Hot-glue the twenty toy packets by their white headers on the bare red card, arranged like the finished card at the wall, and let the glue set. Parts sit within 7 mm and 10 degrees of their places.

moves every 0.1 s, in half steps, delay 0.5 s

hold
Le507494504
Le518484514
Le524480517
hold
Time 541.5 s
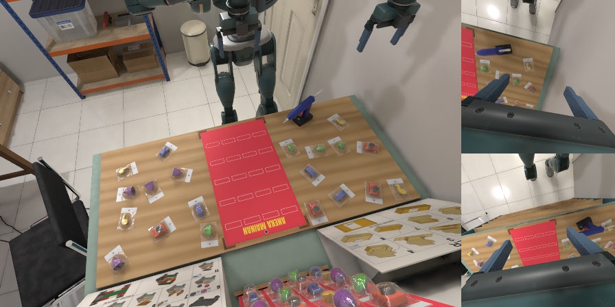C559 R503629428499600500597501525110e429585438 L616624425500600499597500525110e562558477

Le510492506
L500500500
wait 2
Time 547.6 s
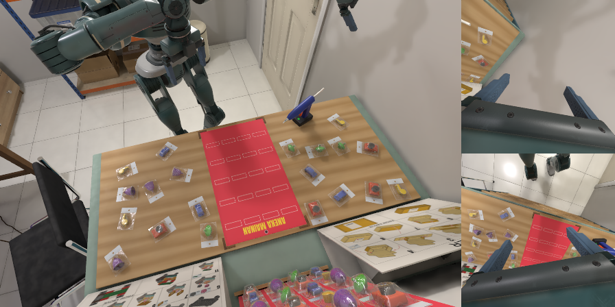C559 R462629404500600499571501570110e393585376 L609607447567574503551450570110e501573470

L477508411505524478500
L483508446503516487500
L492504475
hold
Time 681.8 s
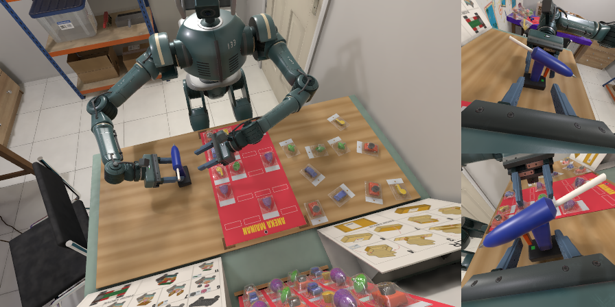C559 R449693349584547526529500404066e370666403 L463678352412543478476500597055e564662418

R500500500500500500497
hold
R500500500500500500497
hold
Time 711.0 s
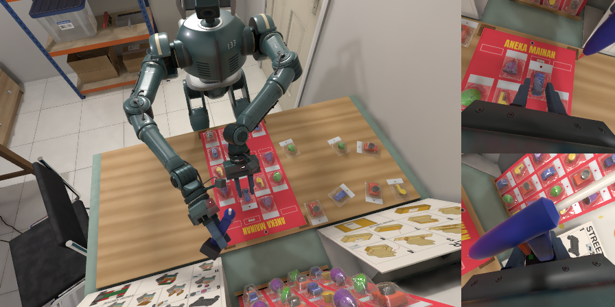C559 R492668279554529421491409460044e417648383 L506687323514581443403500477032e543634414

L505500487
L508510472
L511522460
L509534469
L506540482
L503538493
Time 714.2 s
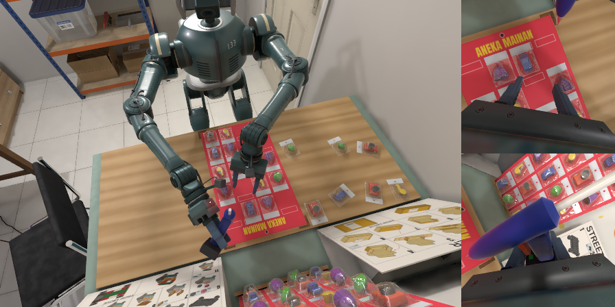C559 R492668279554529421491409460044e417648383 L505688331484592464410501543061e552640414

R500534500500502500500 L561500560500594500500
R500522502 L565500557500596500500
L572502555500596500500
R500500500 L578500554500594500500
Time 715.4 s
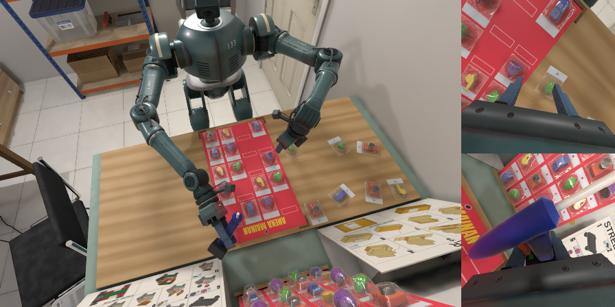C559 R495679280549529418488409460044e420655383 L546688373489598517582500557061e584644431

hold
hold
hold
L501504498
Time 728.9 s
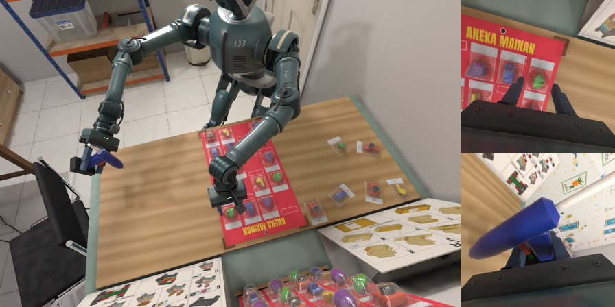C559 R382668336482529406464409478044e393647463 L493689311505598480403500474056e540639378

R585500503500486500500 L590500541515428519500
R585500503500484500500 L587498529513428522500
R583500505500484500500 L582498518511430520500e588512543
R583498505500486500500 L583498505506430519500
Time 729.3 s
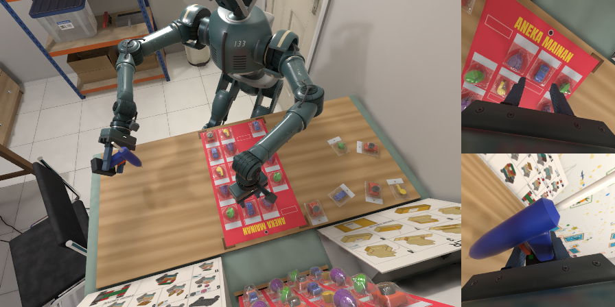C559 R400668336493529405467409475044e393648463 L511688319504600493419499442050e559637379

R585498505500486500500 L591498495504428516500
R586500507500484500500 L608500487501428512500
R584500507500484500500e517496484 L622500484499430506500
R582498508500486500500e519494483 L632498484498430500500
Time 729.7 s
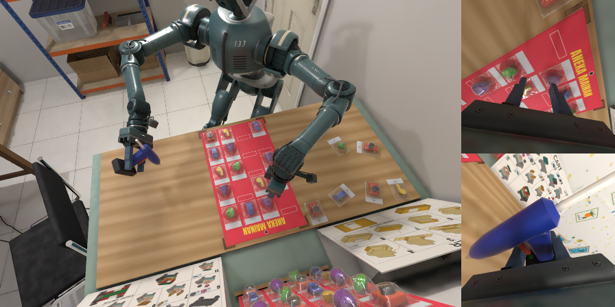C559 R418668336503529404470409471044e394648461 L532688328490599503460499408047e583640385

R584498509500486500500 L638498486500430498500
R585500511500486500500 L645500489500430498500
R584500509500484500500 L648500490500430498500
R583498512500484500500 L650500494500430500500
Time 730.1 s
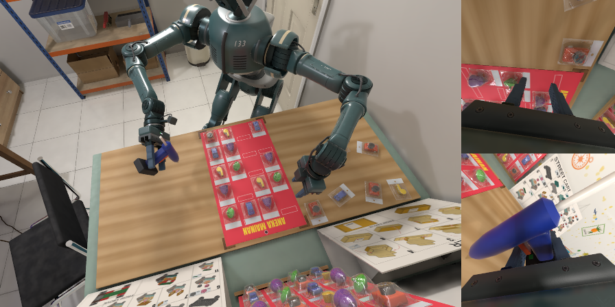C559 R437668337514529405473409468044e397649458 L552688328477597497512500401047e599644395

R581498512500486500500 L651500498500430498500
R583500514500486500500e527494482 L656498501500428498500
R583500512500486500500 L655498503500430498500
R581498514500486500500 L641498506500436498500
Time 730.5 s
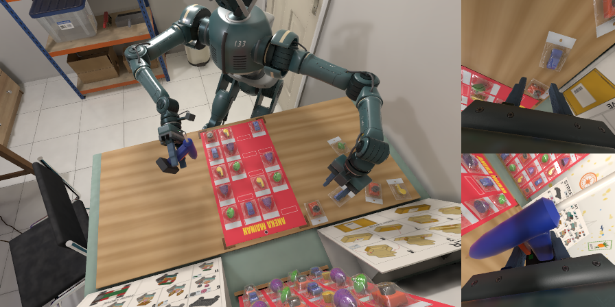C559 R455668339524529407477409465044e401649454 L581688325481597485561500421047e609649404

R581500514500484500500 L623500508500444498500
R582500516500484500500 L588498506499462496500
R582498516500486500500 L550498503499478496500
R580498516500486500500 L520498499
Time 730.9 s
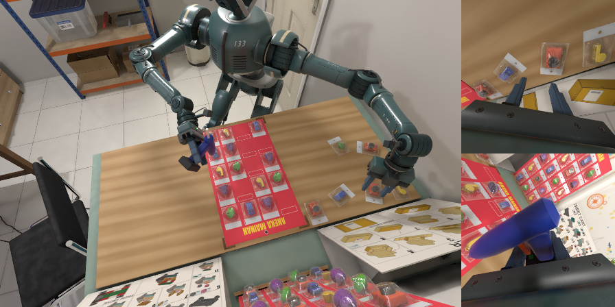C559 R473668342534529411481409463044e407649450 L614688324491597477593500464047e612651409

R580500516500486500500 L506498499500498498500
R580500518500484500500e541492482
R580500518500484500500e543486484
R578498519500486500500e544486486
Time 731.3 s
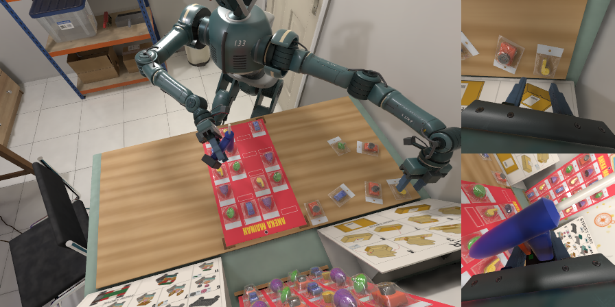C559 R491668345544529415485409461044e414649445 L641688325500597476600501504047e610649406

R576502519500486500500
R572510518500486500500
R566524518500488500500
R548536513500492500500
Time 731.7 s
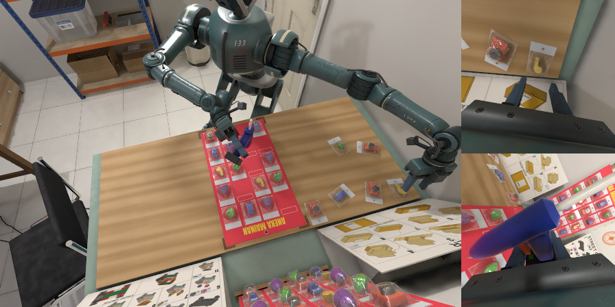C559 R509668348553529420490409460044e423648441 L644688325502597476600500508047e609648405

R531542509500494500500
R513538503
R505528503
R500514502
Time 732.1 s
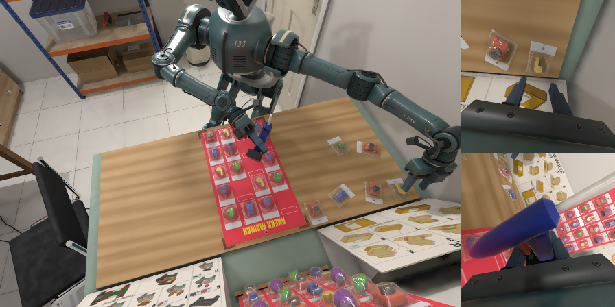C559 R526669352561529427494409459044e432647438 L643688325502597475600499508047e609648405

R498504500
hold
hold
hold
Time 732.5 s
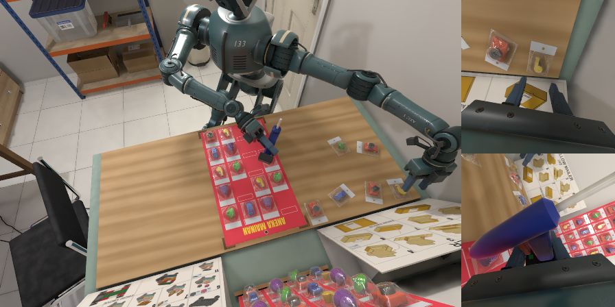C559 R533677354565529430496409459044e437654437 L643688325503597475600499508047e609648405

R497498503500500500490 L498504500500500502500
R495498505 L494510501
R497498503500500500490 L497524503
R496498501500500500490 L500538502
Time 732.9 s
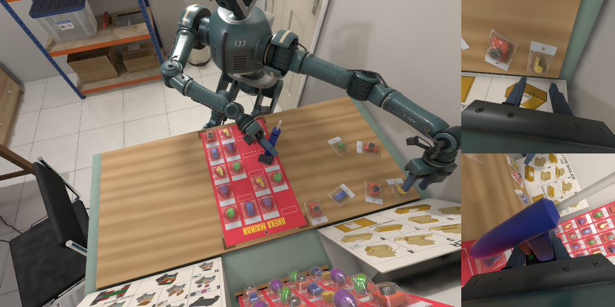C559 R533679354565529430496409459044e437656437 L643688325503597475600499508047e609648405

R489498496500500500490 L500546502
R480498494500500500490 L500546502500500500490
R476498495500500500490 L500534500
R481500496 L500520500
L500510502
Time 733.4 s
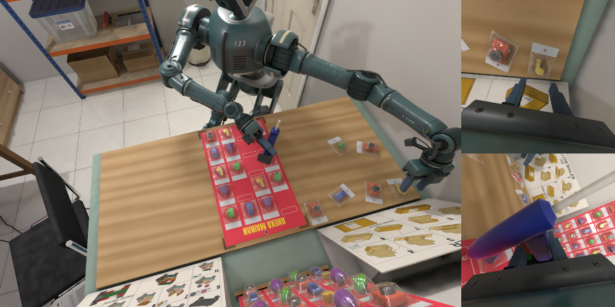C559 R533679355565529430496409459037e436656437 L643690325502597476600500508047e610649405

hold
R500498500
hold
hold
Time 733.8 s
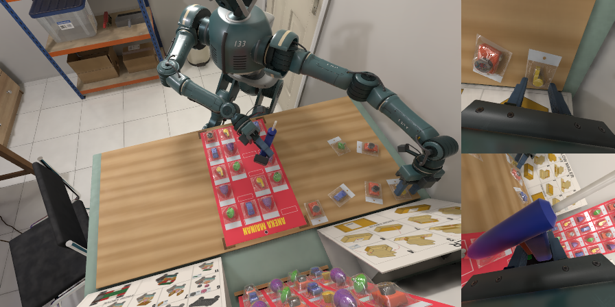C559 R529679354565529430496409459037e433655438 L643700325502597476600500508038e611652407

hold
R500488500500500500508 L500498500500500500497
R500476502
R500458502500500500508 L500500500500500500497
R500448500500500500508
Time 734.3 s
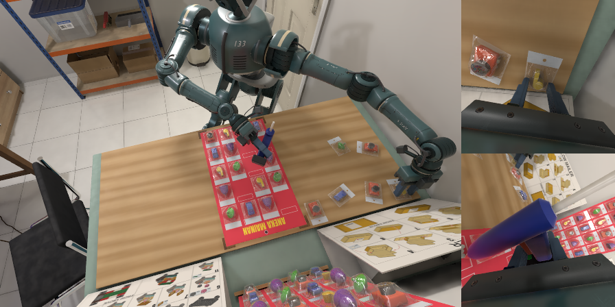C559 R528679354565529430496409459037e433655438 L643701326502597476600500508037e611652407

R500456500 L500500500500500500497
R500474502500500500508
hold
R500496500
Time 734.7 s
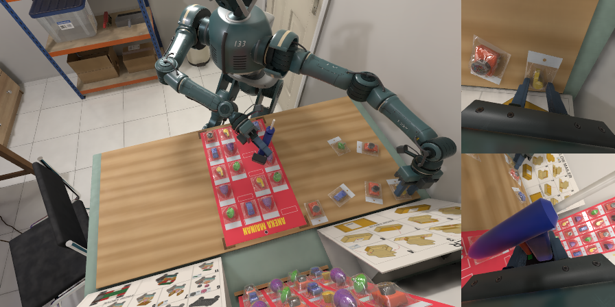C559 R528676354565529430496409459041e433653438 L643701326501597476600500508031e611652407

R500498500500500500508 L500500500500500500497
L500498500
R496500499 L500490500
R487500497500502500500 L500478500
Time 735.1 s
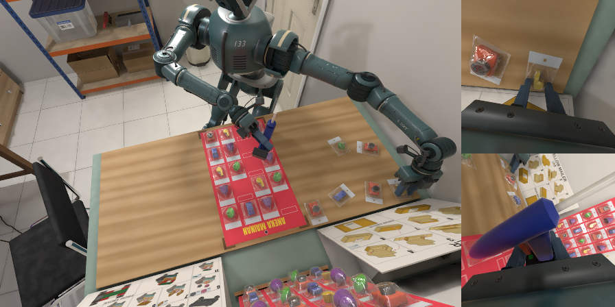C559 R528668354565529430496409459043e433645438 L643701326501597476600500508029e611652407

R468500493500506500500 L500458498
R450500489501510498500e471506507 L498444499
R430498483501514498500e461504511 L495454497
R418498482500516500500 L495472495
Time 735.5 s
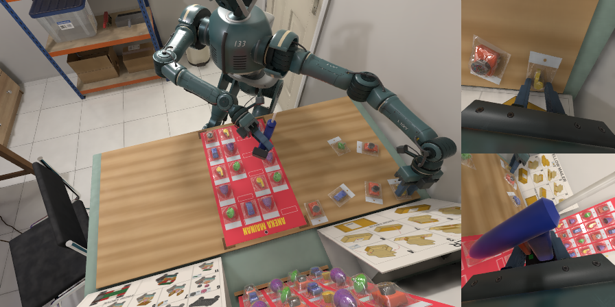C559 R528668354565529430496409459044e433644438 L643701326502597476600500508028e611652407

R413498481500518500500 L483488490502504500500
R420498484500516500500 L466496485500512500500
R436500488500512500500 L433500485500530500500
R455500492500508500500 L401502488500548502500
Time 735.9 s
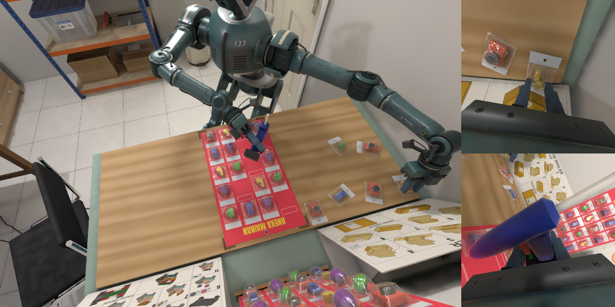C559 R520668352561529426493409459044e429645439 L642691325501597476600500508028e610650406

R476500495500506500500 L372500495500562502500
R491498498 L355500505500570502500
R500498500 L349500514500574502500
L352500524502576501500
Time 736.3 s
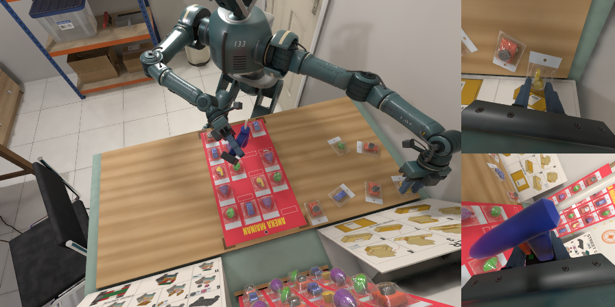C559 R502668348552529419488409460044e419648443 L637689323500597476600500501028e608649404

L360500535502576501500
L367500545500576502500
L375498556501578504500
L381498563501578504500
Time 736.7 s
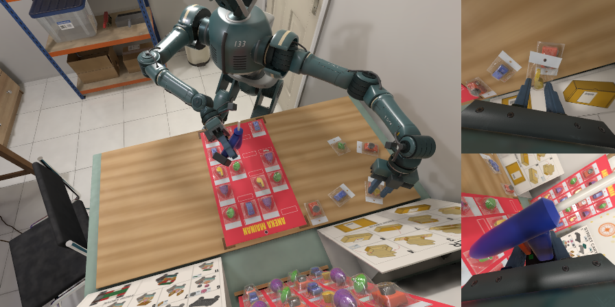C559 R497668347549529418487409460044e416649444 L609689323489597478589500455028e611651408

L386498566500576502500
L391498569500576502500
L397498569502576501500e484488483
Re500498502 L404500574502576501500e483484479
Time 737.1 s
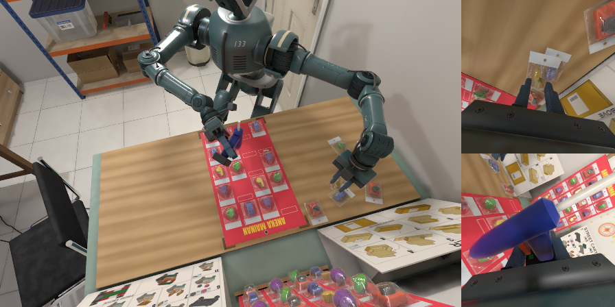C559 R497668347549529418487409460044e416649444 L579688331480597488551499414028e612652408

L413498578500576502500e481486482
L421498582500576502500
L428496589502576501500
L435498593502574501500
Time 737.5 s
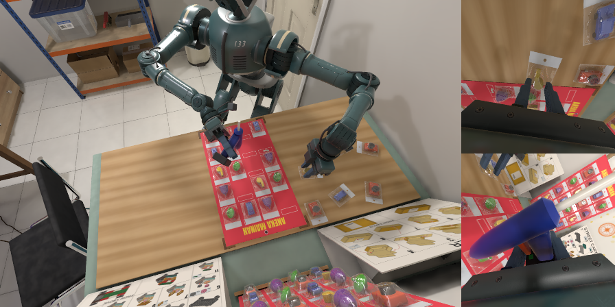C559 R497668347549529418487409460044e416649444 L556688346477597500496500400028e610651406

L444498593500574502500
L451498589500570502500
L460498577502560501500
L473498560502546501500e480486484
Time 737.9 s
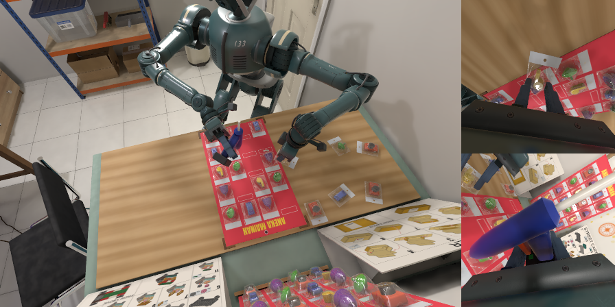C559 R497668347549529418487409460044e416649444 L537688363481597513443500418028e606648402

L487498540502528501500e492490494
L495498524500512502500e500496500
L501500512
hold
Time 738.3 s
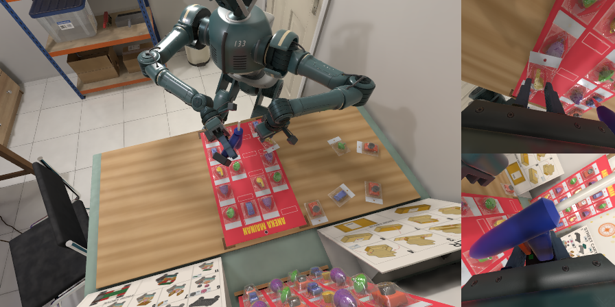C559 R497668347549529418487409460044e416648444 L526688383491597521409500459028e601646397

hold
hold
hold
L503502493
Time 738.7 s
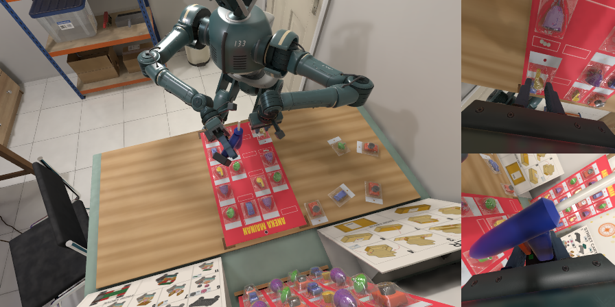C559 R497668347549529418487409460044e416648444 L523688391495597523403500477028e599644395

L505504485500502500500
L504514483
L503528487
L503538493
L501542498
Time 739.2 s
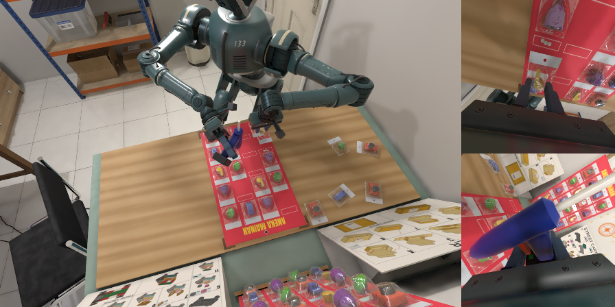C559 R497668347549529418487409460044e416648444 L524688391494597523403500477028e599645395

L502540500
L500536500
L500522500
L500508500
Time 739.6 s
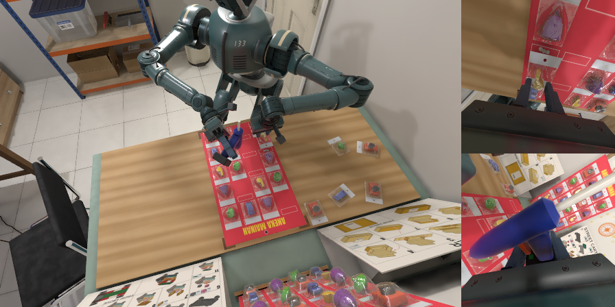C559 R497668347549529418487409460044e416648444 L524692387495597524403500478028e599646395

L500502500
L500502500500500498515
hold
L500502500500500500500
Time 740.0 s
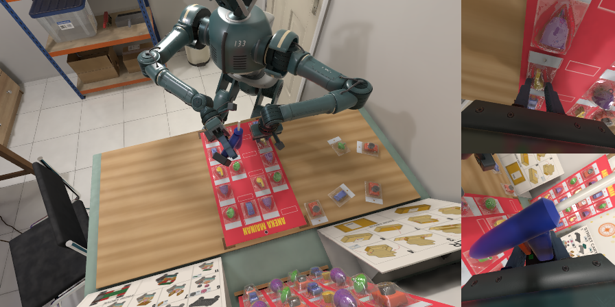C559 R497668347549529418487409460044e416648444 L524700387494597524403500478028e599648395

hold
hold
hold
L500490500
L500478500
